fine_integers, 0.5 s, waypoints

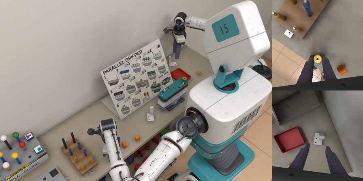R 599 -258 944, 0 0 -100, 88 -48 0, 51. L 274 451 870, 0 0 -100, 76 -65 0, 23. Base. Camera -320 747 2070, 54 -40 -74, -60 -80 0
59911,-25759,94373,-26993,-16024,38,5131,27419,45080,86989,28482,13147,14,2335,0,0,0

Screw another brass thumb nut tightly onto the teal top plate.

59909,-25765,94379,-26993,-16024,36,5131,30043,38884,93087,28475,13142,32,59,-5,-3,2
